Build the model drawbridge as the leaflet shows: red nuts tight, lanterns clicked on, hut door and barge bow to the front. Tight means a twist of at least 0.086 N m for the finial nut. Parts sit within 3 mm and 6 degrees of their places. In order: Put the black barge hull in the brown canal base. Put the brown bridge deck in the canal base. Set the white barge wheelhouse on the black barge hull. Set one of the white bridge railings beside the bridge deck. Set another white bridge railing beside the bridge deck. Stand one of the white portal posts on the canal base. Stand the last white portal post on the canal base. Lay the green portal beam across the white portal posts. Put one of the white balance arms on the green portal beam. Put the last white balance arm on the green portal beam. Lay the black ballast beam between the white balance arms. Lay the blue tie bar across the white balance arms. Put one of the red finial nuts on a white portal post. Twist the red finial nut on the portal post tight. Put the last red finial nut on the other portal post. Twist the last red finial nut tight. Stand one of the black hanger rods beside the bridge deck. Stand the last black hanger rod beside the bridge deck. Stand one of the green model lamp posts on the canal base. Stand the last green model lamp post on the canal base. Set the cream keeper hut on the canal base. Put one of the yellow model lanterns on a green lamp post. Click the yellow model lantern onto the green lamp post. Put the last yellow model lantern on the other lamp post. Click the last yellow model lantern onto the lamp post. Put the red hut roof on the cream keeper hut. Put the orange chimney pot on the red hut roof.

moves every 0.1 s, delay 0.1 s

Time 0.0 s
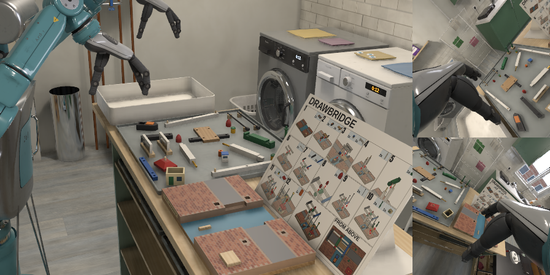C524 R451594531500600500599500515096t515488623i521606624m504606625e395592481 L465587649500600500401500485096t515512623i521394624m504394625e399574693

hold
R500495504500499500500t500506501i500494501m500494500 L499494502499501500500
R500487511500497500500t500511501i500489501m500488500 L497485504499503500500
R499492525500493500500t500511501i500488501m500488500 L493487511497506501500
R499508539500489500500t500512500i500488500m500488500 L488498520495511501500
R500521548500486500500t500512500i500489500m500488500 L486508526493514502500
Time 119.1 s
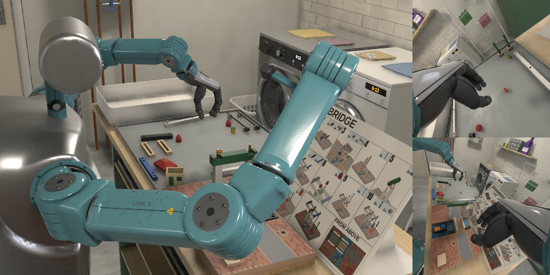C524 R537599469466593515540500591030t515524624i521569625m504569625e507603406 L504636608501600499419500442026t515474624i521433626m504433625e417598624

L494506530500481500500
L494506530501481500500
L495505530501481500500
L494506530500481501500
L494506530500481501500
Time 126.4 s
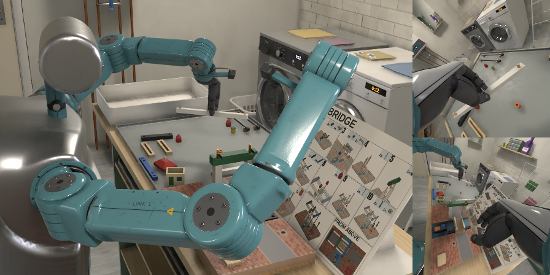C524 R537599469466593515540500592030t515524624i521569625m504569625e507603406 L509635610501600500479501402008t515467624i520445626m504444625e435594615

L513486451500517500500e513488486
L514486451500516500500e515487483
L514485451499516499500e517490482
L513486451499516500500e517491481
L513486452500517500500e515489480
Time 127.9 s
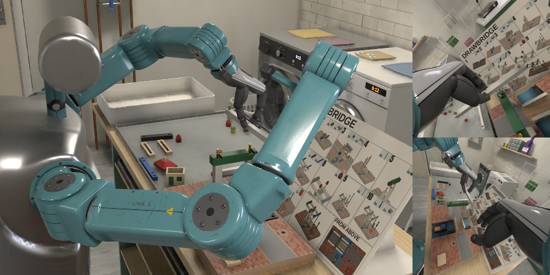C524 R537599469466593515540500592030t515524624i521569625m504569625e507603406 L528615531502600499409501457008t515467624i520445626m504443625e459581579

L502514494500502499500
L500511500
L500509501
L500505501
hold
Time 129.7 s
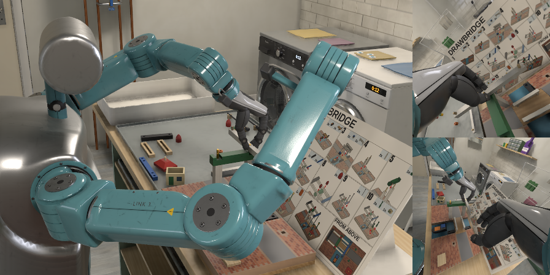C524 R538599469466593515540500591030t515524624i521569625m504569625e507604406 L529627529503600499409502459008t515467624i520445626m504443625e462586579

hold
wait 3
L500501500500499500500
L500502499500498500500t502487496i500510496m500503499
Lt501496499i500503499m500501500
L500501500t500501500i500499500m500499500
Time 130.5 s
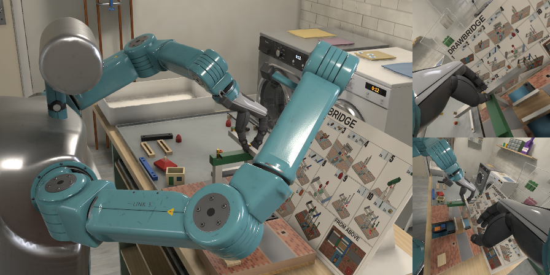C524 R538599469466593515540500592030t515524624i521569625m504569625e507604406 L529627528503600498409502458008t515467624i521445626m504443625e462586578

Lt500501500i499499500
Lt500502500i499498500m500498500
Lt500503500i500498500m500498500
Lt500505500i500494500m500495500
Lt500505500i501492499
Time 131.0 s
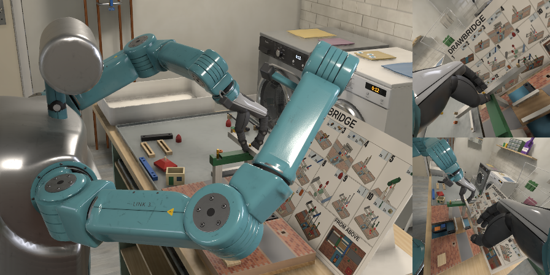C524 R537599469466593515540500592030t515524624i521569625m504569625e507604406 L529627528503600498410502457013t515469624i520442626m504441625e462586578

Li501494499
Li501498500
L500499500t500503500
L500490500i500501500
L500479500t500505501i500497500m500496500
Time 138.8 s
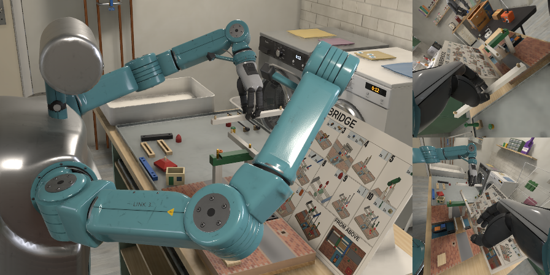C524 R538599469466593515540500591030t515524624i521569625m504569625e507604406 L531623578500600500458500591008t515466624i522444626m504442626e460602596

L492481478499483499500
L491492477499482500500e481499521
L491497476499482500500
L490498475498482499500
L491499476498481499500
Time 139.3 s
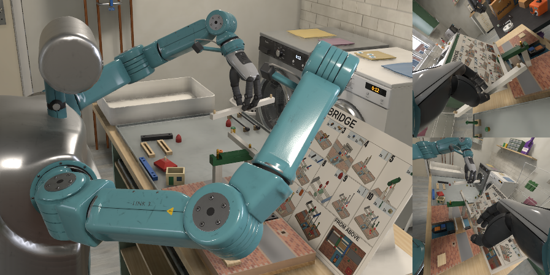C524 R537599469466593515540500592030t515524624i521569625m504569625e507603406 L526615566501600499432502573008t515466624i522444626m504442626e452599604

L491499476498481499500
L491498475499482499500
L491497476499482500500
L491498476498482500500
L491498476498481499500e497484495
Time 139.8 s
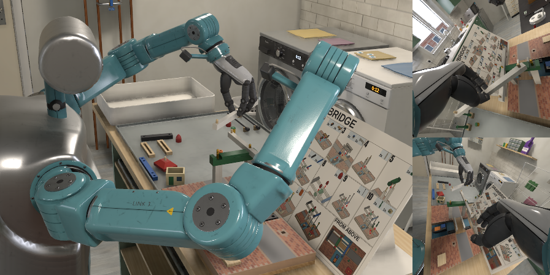C524 R538599469466593515540500591030t515524624i521569625m504569625e507603406 L521614553504600498411504545008t515466624i522444626m504442626e447596607

L491498475499481499500
L491498475499482500500
L491498476499482500500
L491498476499481500500m500506497
L491498475499482499500
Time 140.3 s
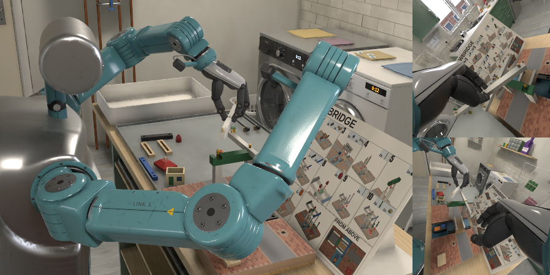C524 R538599469466593515540500592030t515524624i521569625m504569625e507604406 L516613539506600498401506512008t515466624i522444626m504442626e447587602

L491498475499482499500
L491498476499481499500
L491498476499481500500e506480472
L492499476499482500500
L493506480499485499500
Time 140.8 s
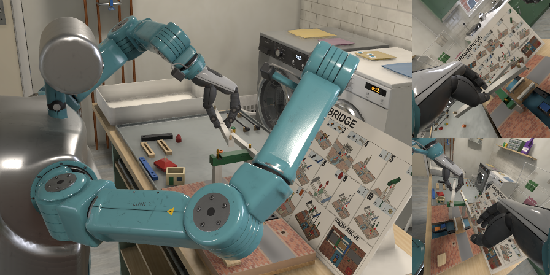C524 R538599469466593515540500592030t515524624i521569625m504569625e507604406 L511612526508600498403507477008t515466624i522444626m504443625e451577589

L494514485499489499500
L497517492500494500500
L499516497
L500512499
L500508500
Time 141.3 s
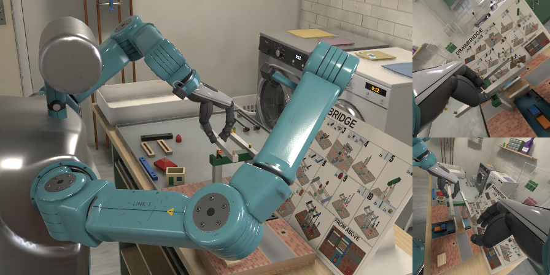C524 R538599469466593515540500592030t515524624i521569625m504569625e507604406 L509619521509600499407508463008t515466624i522444626m504443625e455575581

L500505500
hold
hold
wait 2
L500501500500496502500
L501502500501494503500
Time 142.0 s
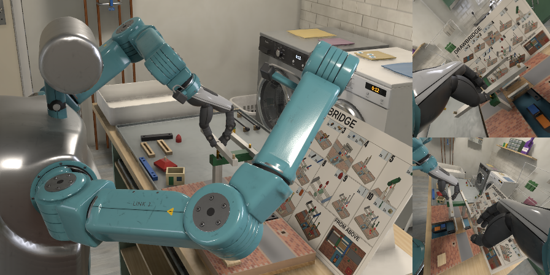C524 R538599469466593515540500592030t515524624i521569625m504569625e507603406 L509621521509600499407507464008t515466624i522444626m504443625e455576581

L501504500501496502500t503484495m501506497
L500506500
L500509500
L500511500
L500510500
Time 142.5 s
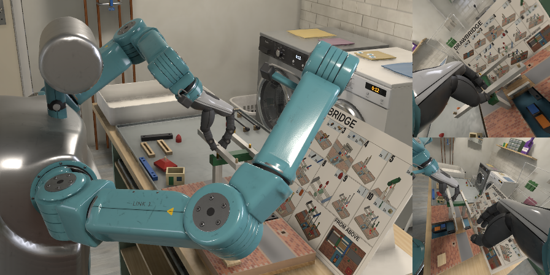C524 R537599469466593515540500591030t515524624i521569625m504569625e507603406 L509624521506600500409505458008t515467624i522444626m504443625e457577579

L500506500
Le499498499
hold
L500500500
hold
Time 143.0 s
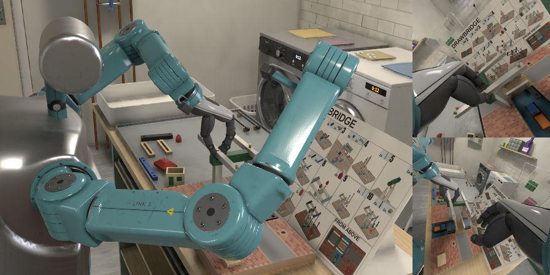C524 R538599469466593515540500591030t515524624i521569625m504569625e507604406 L509627521506600500409505458008t515467624i522444626m504443625e457578579

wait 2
L500501500
L500502500t502488497i499508497m500504498
Lt501496499i499503499m500501499
Lt500501500i500499500m500499500
Lt500501500i500499500m500499500
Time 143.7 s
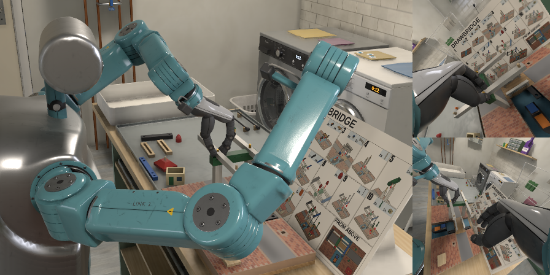C524 R537599469466593515540500592030t515524624i521569625m504569625e507604406 L509627521506600500409505458009t515467624i522444626m504442625e457578579

Lt500502500i500498500m500498500
Lt500503500i500498500m500498500
Lt500505500i500496500m500496500
Li500497500m500497500
Lt500504500
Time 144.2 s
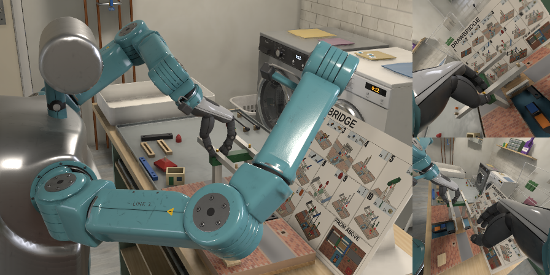C524 R538599469466593515540500592030t515524624i521569625m504569625e507604406 L509627521506600500409505458017t515471624i522440626m504438625e457578579

Lt500503500
L500499500
L500489500
L500478501t500499500i500498500m500499500
L498473507499502500500t500497500
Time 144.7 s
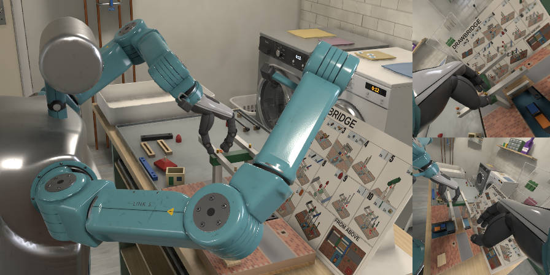C524 R538599469466593515540500591030t515524624i521569625m504569625e507604406 L509624521506600500409505458021t515474624i522438626m504437625e457577579

L495474517498505500500
L490480533496510500500
L487486546494514501500e468512557
L485488552492516501500
L485488552492516501500
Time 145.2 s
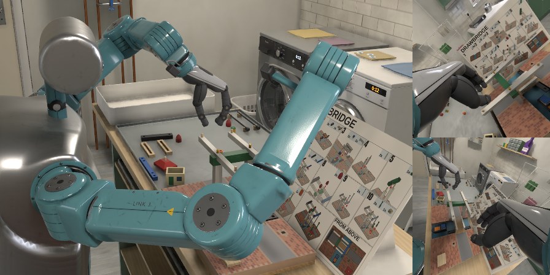C524 R538599469466593515540500591030t515524624i521569625m504569625e507604406 L505613537504600492403502474020t515471624i522437626m504436625e447578595

L485489551493516501500
L485489552493516502500
L485488552493516502500
L486488552493516501500e468519521
L486489552494516501500
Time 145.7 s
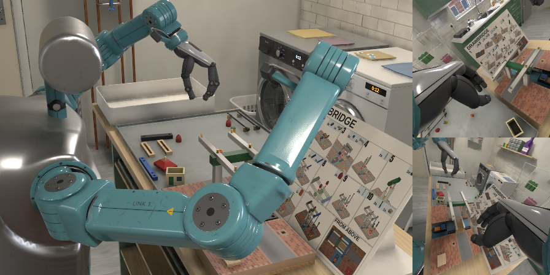C524 R538599469466593515540500591030t515524624i521569625m504569625e507604406 L497606565498597477400499504020t515471624i522437626m504436625e427593619

L485489551494517501500
L486489551493517501500
L487489550493516501500
L488491542495513501500
L491494530497510501500
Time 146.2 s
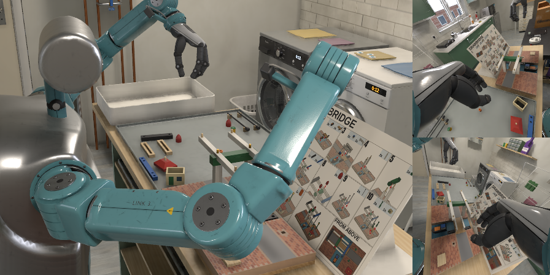C524 R538599469466593515540500591030t515524624i521569625m504569625e507603406 L489600592488593466406500534020t515471624i522437626m504436625e418600625

L496497516499506501500
hold
hold
hold
L500500500 B500501500
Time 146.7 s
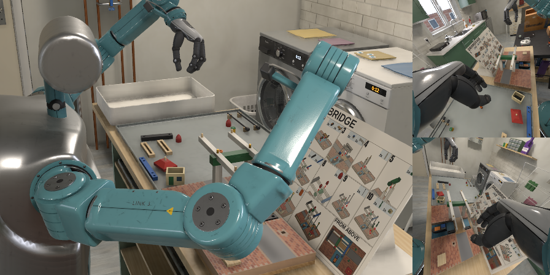C524 R538599469466593515540500591030t515524624i521569625m504569625e507603406 L488599598485593466409500541020t515471624i522437626m504436625e419600624

B499506500
B496516500
B493527500
B490538500
B489547500
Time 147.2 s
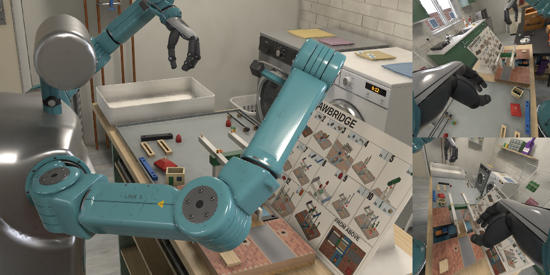C524 R532599476466593515540500592030t515524624i521569625m504569625e503603411 L482599605485593466409500541020t515471624i522437626m504436625e415600630

B487553499
B486558499
B485561500
B485561500
B485559500
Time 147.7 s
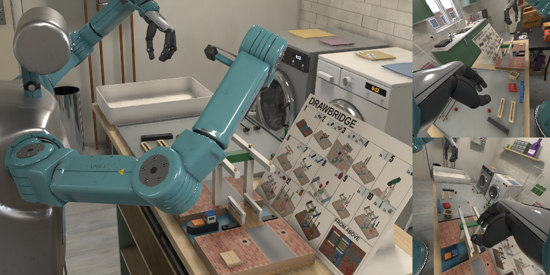C524 R514599503466593515540500591030t515524624i521569625m504569625e485603437 L464599632485593466409500541020t515471624i522437626m504436625e398600656

B486556500
B488550500
B490542500
B492533500
B495523499
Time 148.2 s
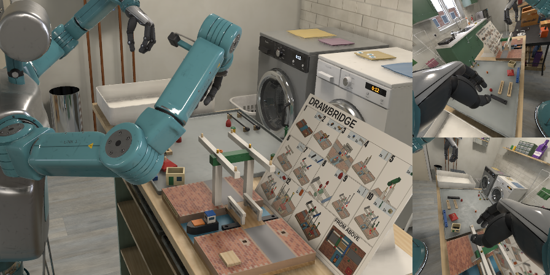C524 R497599527466593515540500591030t515524624i521569625m504569625e467603462 L447599656485593466409500541020t515471624i522437626m504436625e380600681

B497512499
hold
hold
hold
hold
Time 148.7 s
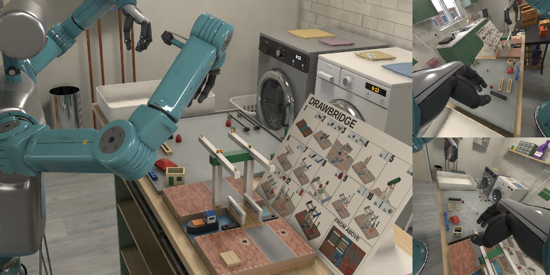C524 R494599530466593515541500591030t515524624i521569625m504569625e463603467 L445599659485593466409500541020t515471624i522437626m504436625e376600686

hold
hold
hold
R498492506500499499500t500498500i500502500m500502500
R495486514500497498500
R489498528500495497500
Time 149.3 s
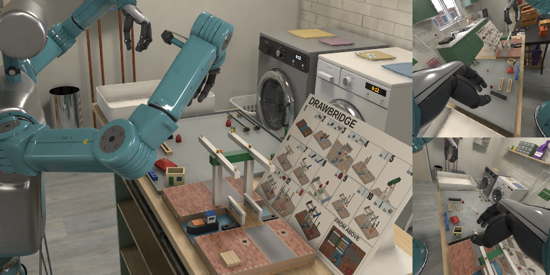C524 R494597531466593515540500592030t515524624i521569625m504569625e464603468 L445599659485593466409500541020t515471624i522437626m504436625e376600686

R485515539500493496500
R484524544499492496500
R484525545500492496500
R483525546500493495500e507507516
R483525545500493495500
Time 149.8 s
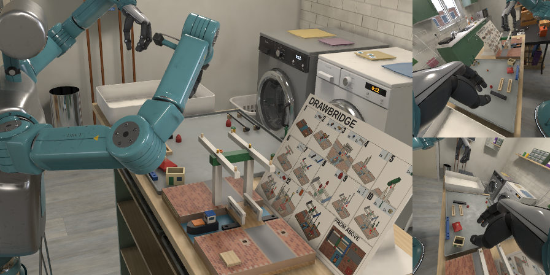C524 R487604552471595510528498596033t515523624i521571625m504571625e468605477 L445599660485593466409500541020t515471624i522437626m504436625e376600686

R483524545500492495500
R483525545500492495500
R483525545500492495500
R483524545501492495500
R483525545501492495500e504505532
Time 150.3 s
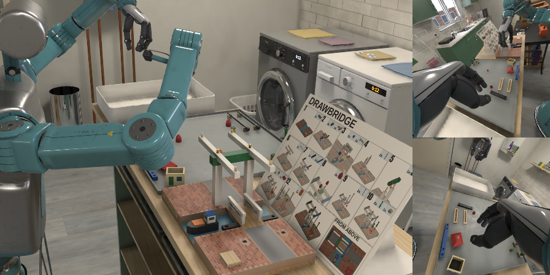C524 R479618576479598505513498599033t515523624i521571625m504571625e472609490 L445599660485593466409500541020t515471624i522437626m504436625e376600686

R483525545500492495500e502504534
R483525545500492495500e500505536
R483525545500492496500
R483525545500493495500
R483525545500493495500
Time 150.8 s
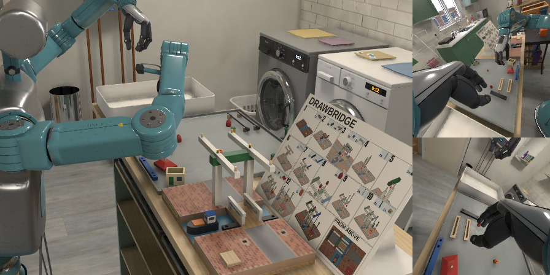C524 R470632601487599502497498600033t515523624i521571625m504571625e473612510 L445599660485593466409500541020t515471624i522437626m504436625e376600686

R483525544500492495500
R484525544501492495500
R484525544501492495500
R484525542500493495500e483500538
R488528531500495496500e487495525
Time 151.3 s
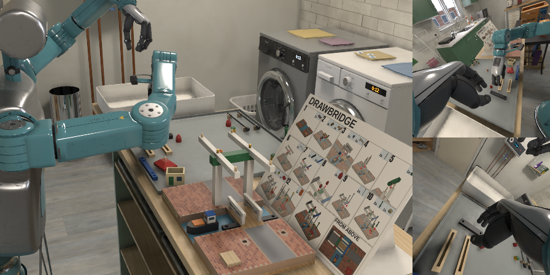C524 R462645626496600500482499598033t515523624i521571625m504571625e468616533 L445599660485593466409500541020t515471624i522437626m504436625e376600686

R494529517501497497500e494497511
R499524506501499499500e498503503
R501517501e500506500
R501509500
R500504500
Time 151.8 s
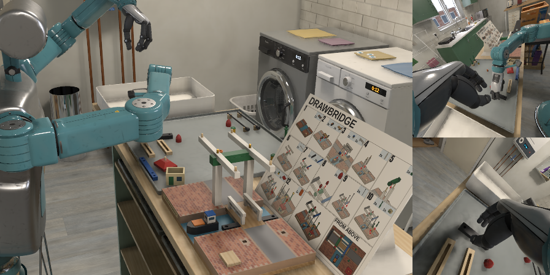C524 R459659635500600500477500597033t515523624i521571625m504571625e464616541 L445599660485593466409500541020t515471624i522437626m504436625e376600686

hold
hold
hold
R500508500
R501516500
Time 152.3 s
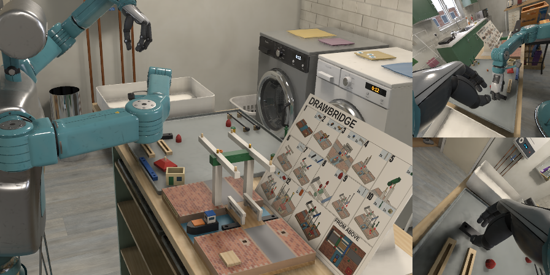C524 R459660635500600500477500597033t515523624i521571625m504571625e464617541 L445599660485593466409500541020t515471624i522437626m504436625e376600686

R501517500
R500513500
R500507500
hold
hold
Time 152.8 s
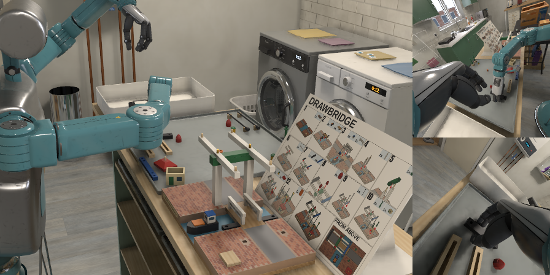C524 R459667635500600500477500597033t515523624i521571625m504571625e464621541 L445599660485593466409500541020t515471624i522437626m504436625e376600686

Rt500502500i500498500m500498500
Rt500505500i500496500m500496500
Rm500496500
Rt500504500i500496500m500496500
Rt500503500i500496500m500496500
Rt500503500i500496500m500496500
Rt500503500i500496500m500496500
